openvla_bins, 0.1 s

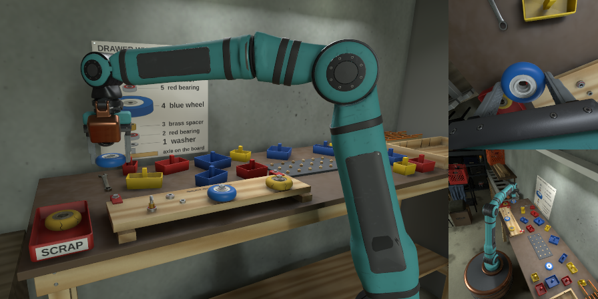R -298 23 801, -2 97 24, 97 -4 24, 74. Base. Camera 345, 1 -97 -24

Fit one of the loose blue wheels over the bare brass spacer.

142 131 115 129 108 122 150 128 128 128
